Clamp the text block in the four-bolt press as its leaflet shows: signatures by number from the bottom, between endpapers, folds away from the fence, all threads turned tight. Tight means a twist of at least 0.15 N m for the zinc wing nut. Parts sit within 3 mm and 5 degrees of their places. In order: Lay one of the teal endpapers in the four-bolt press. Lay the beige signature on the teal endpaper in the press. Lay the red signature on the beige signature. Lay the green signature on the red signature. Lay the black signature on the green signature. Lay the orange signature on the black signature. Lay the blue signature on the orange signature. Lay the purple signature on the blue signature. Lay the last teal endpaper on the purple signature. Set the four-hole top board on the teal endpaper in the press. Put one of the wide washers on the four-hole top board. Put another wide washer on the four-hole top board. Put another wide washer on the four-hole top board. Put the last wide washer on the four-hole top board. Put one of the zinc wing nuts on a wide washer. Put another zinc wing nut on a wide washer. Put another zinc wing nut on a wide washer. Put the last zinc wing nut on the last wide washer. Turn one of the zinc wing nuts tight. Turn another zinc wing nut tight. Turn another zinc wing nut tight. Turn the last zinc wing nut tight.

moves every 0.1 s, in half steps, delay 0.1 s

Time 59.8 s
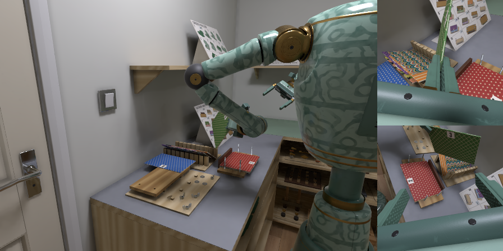C515 R609546550419549468443447562110e692506508 L548572508471528592589544514004e507510458

L569518471479530580500
L576522470477528580500e542566519
L578528468478528578500e550570519
L574536470479526570500e553568516
L563542472482522556500
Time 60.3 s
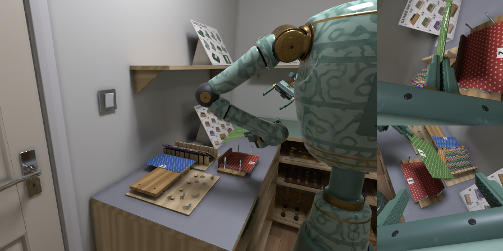C515 R609546550419549468443447562110e692505508 L567579500476528593536592481004e517527462

L532550487488514533500
L500552502495504512500
L491534505
hold
hold
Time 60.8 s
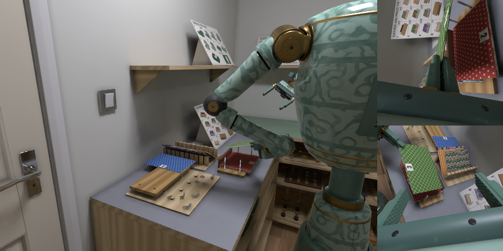C515 R609546550419549468443447562110e692506508 L572590498477531592514595472004e525536464

hold
hold
L496516502502502500500
L494534503
L494542503502502502500
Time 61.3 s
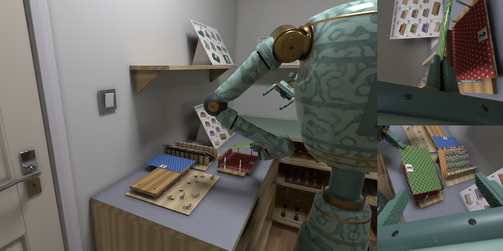C515 R609546550419549468443447562110e692506508 L572592498478530593514595472004e525536464

L496538502502502502500
L500528502504500498500
L504522502506498497500
L506532499511496495500
L507544495515496492500
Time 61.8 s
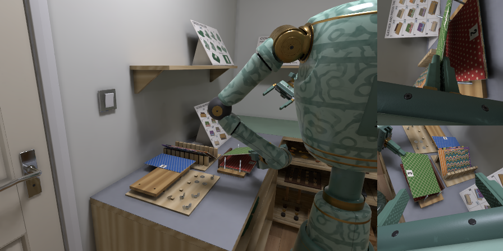C515 R609546550419549468443447562110e692506508 L572602499477525594515596478004e531542463

L507550493515496490500
L505548492515496492500
L503534494509496495500
L500514496502498498540
L496502500500500500540
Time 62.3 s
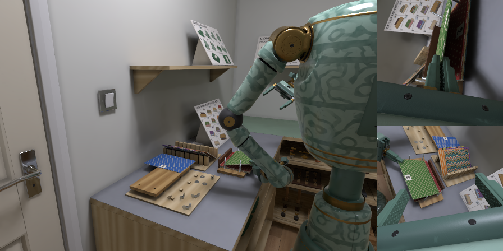C515 R609546550419549468443447562110e692506508 L573612497476517596521597488009e539549459

L494500501500500500540
L496500502500500500540
L502500498500500500539
L524508484
L548500481
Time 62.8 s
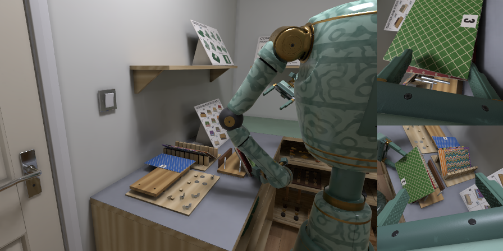C515 R609546550419549468443447562110e692506508 L573612497476516596521597489088e539549459

L552494505e531514511
L542492541
L538488562
L535488566
L533488564
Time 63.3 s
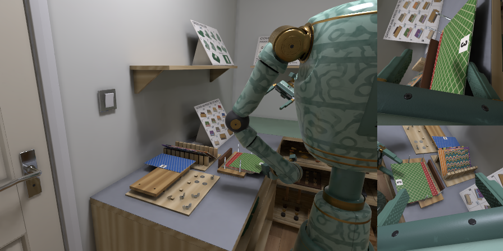C515 R609546551419549468443447562110e692506508 L585610507476517596521597489088e547552465

L532488560
L510492543
L483498528
L468498519
L466500515
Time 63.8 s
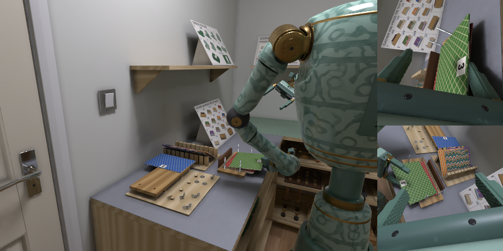C515 R609546550419549468443447562110e692506508 L586609517476517596521597489088e548550471

L481500508
L494500503
hold
hold
L506500497
L515502492
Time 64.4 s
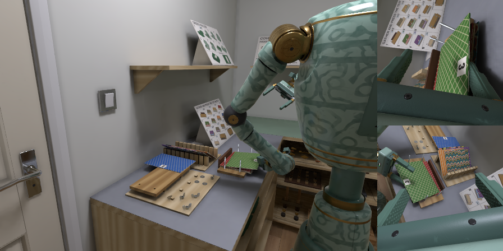C515 R609546550419549468443447562110e692506508 L583609518476517596522597489088e546548472

L513510493
L504518496
L498514500
L492506503
L487502507
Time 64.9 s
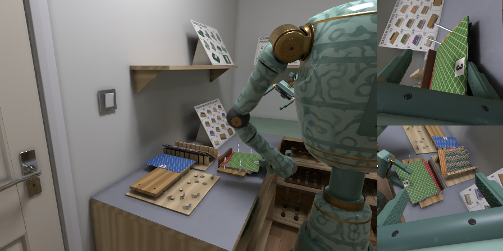C515 R609546550419549468443447562110e692506508 L585611517476516596522597489088e548550471

L485502506
L489502505
hold
hold
L500502498
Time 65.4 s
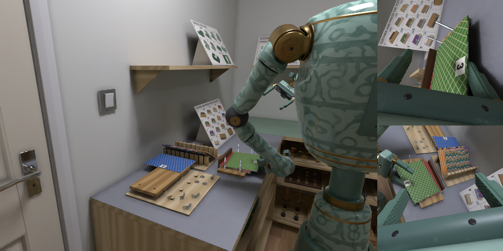C515 R609546550419549468443447562110e692506508 L583611518476516596522597489088e547549472

L506502497498500500460
L509500495498500500460
L511498495500500500460
L509496495500500500460
L509496495500500500460
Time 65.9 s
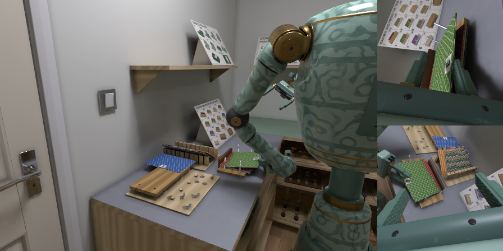C515 R609546550419549468443447562110e692506508 L585611517476517596522597488011e548550471

L507496495500500500489
L507498495
L504498496e505500507
hold
hold
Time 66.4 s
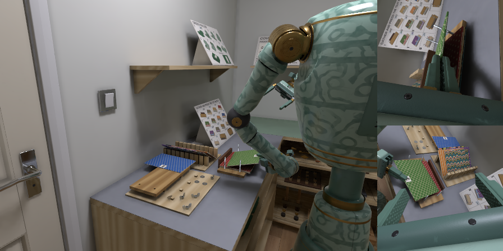C515 R609546550419549468443447562110e692506508 L587611517476517596522597488004e549550471

hold
L500498496502504500500
L501498492502510500500
L501498490502512500500
L501498490502510500500
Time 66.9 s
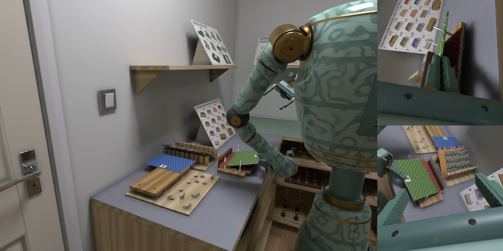C515 R609546550419549468443447562110e692506508 L587611516481517597522597488004e548550472

L503498490502510500500
L501498492502510500500
L496498498502506500500
L492500503
L491502505
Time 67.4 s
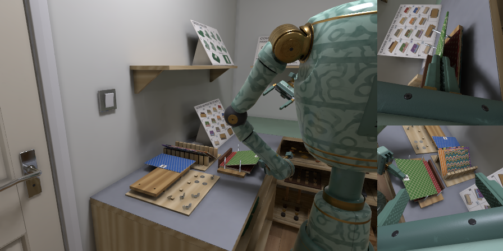C515 R609546550419549468443447562110e692506508 L586611514488515598521597488004e546548472

L489502505500500500540
L492502503500500500540
L492500503500500500540
L496498504500500500540
L502498500500500502540
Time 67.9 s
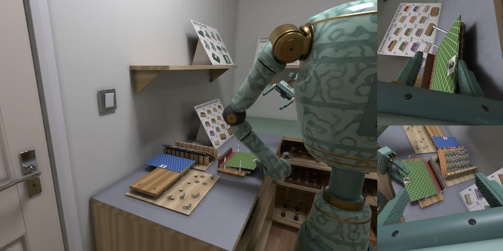C515 R609546550419549468443447562110e692506508 L584611515488515598521597487071e545548473

L519500488
L536498480
L531484491
L515474506
L492480517
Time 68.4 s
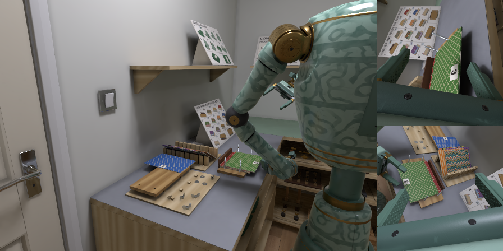C515 R609546550419549468443447562110e692506508 L590608514488515598520597487096e547549472

L474494519
L466498519
L468498517
L481500510
L494500503
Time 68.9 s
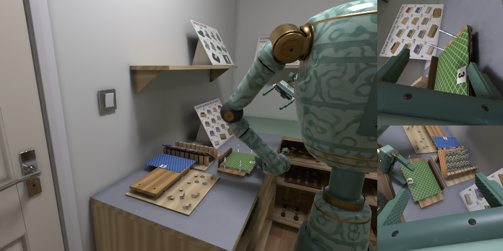C515 R609546550419549468443447562110e692506508 L583608518488515598520597487096e542545475

hold
hold
L504500496
L511500493
L509506495
L504512498
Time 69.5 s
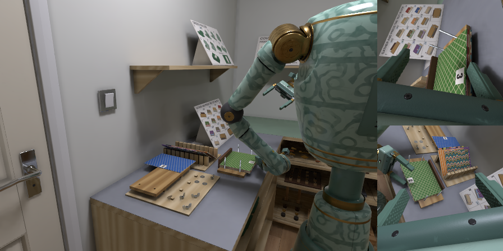C515 R609546550419549468443447562110e692506508 L584608518488515598520597487096e543546474

L502516498
L500516498
hold
L500502500
L498500502
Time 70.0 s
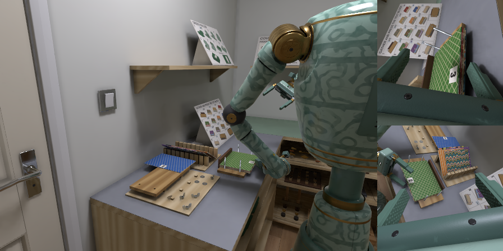C515 R609546550419549468443447562110e692506508 L584611518488515598520597487096e545547474

L494500503
L492500503
L494500503
hold
hold
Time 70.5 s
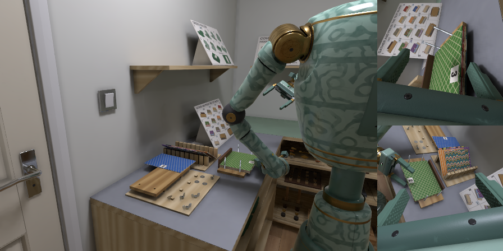C515 R609546550419549468443447562110e692506508 L583611518488516598521597487096e544547474

hold
L507498495
L517490488502500500500
L528454483e492492503
L524416480501498494460e469478507
L492418481503492476460
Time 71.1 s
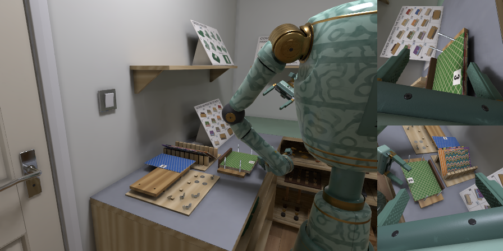C515 R609546550419549468443447562110e692505508 L588602515488516598522597487081e542545474

L454442483507486456460
L423466484509482435460
L409482484513478419472
L405492486513474411500
L411496487513474413500e447462464
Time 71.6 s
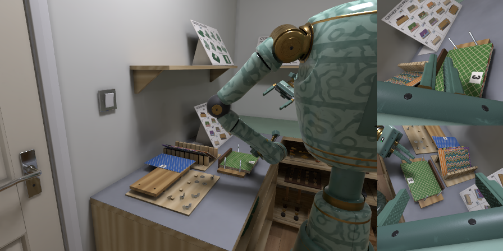C515 R609546550419549468443447562110e692505508 L569594511481518596575566503013e525536465

L413498487513474411500e453460469
L415502489513472411500e459460470
L417504489513472413500e465460472
L419506489513470413500
L418508491515470415500
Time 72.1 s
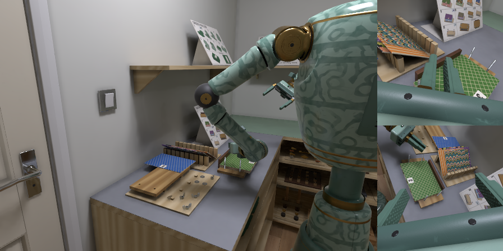C515 R609546550419549468443447562110e692505508 L546594508474525593595490530013e514525457

L416510491515468415500
L414512493515466415500
L412514493515466415500
L408516494515466419500
L408520498512468427500
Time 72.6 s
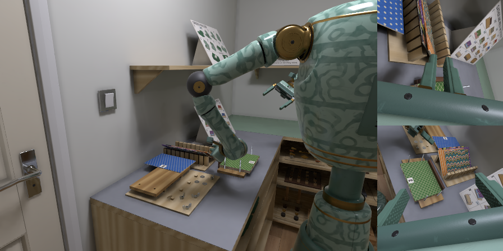C515 R609546550419549468443447562110e692505508 L525598506469533589554429545013e509516453

L428522519507478450500
L456522536505488476500
L481512528501496492500
hold
L500500498
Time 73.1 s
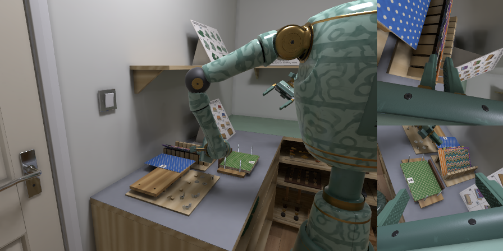C515 R609546551419549468443447562110e692505508 L511602511468538587523414546013e507513453

L500500498
L500500502
L494508515500498502500e505506513
L487516527
L487514531500498502500
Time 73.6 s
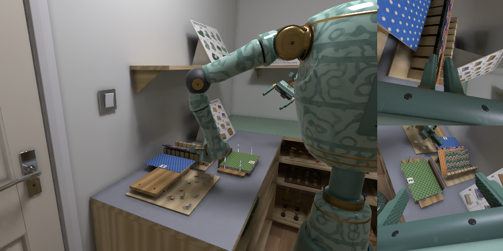C515 R609546550419549468443447562110e692505508 L510604513467538587523414546013e508514454

L489510525
L492508519
L494508517
hold
L498500504
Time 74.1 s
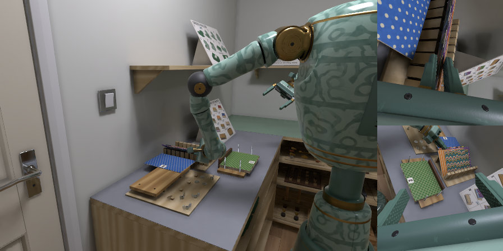C515 R609546550419549468443447562110e692505508 L508607519466538586523415546013e509517457

hold
L500498498500500500487
hold
hold
L500502498
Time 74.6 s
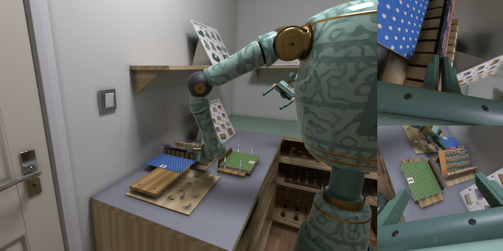C515 R609546550419549468443447562110e692505508 L508606519467537586524415546007e509517457

hold
hold
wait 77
L500502498498498498510
L500502498498498498507
hold
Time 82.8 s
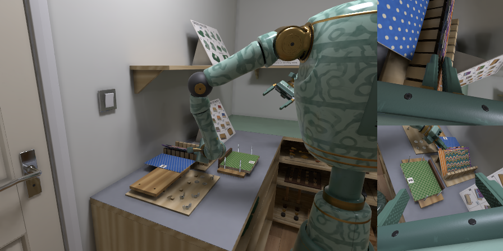C515 R609546550419549468443447562110e692505508 L508607519466538586523415546014e510517457

L500498500
L502498498
L509500495498500500500
L513500491
L509500493498500500500
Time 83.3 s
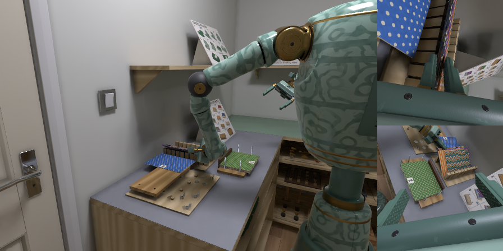C515 R609546550419549468443447562110e692505508 L509607518466539586523415548014e509517457

hold
L500498500
L500498500500500500487
hold
hold
hold
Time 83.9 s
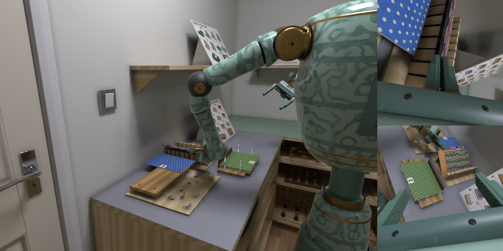C515 R609546550419549468443447562110e692505508 L509607518466539586524415548004e509517457

hold
hold
L495492489
L488486481500498498500
L485480474
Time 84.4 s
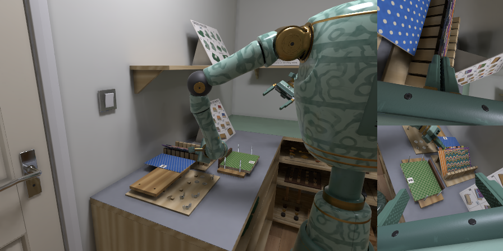C515 R609546550419549468443447562110e692505508 L509606517467539586524415547003e509516456

L485478470
L481476468
L483478468500498498500
L488486479
hold
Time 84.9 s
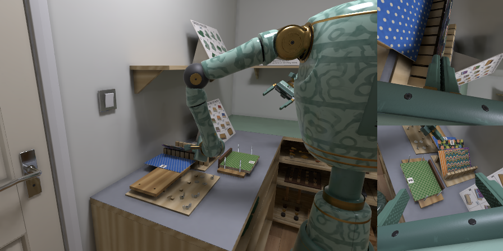C515 R609546550419549468443447562110e692505508 L505600509467539586523415547003e506510454

hold
hold
L488484477
L477470455500496500500
L473466447
L473468449
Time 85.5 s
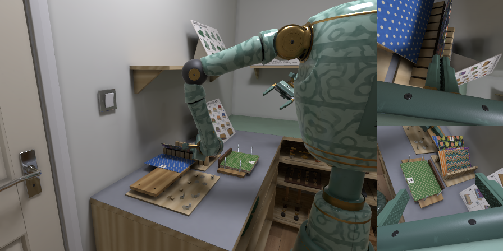C515 R609546551419549468443447562110e692505508 L502597505467538586523415547003e504505452

L473470449
L475472449
L475466451
L477460447502500504500
L499458438504510523500
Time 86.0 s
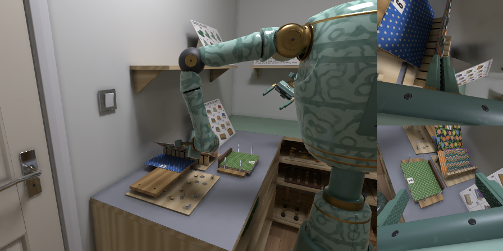C515 R609546550419549468443447562110e692505508 L495589491466539585522415548003e502496451

L527460432501522544500
L554466447497528564500
L576472470494532578500
L587478491491532584500
L592482508489528583500
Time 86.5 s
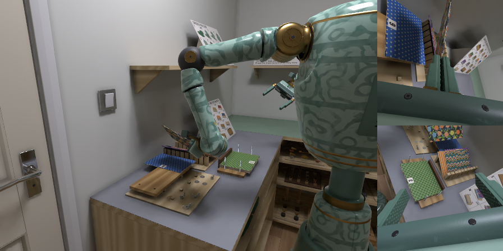C515 R609546550419549468443447562110e692505508 L507578477470526592571441540003e502499448

L595484518487524583500
L596486526485524585500e511540509
L595490532483522585500
L599492537481520584500
L599494539479518582500
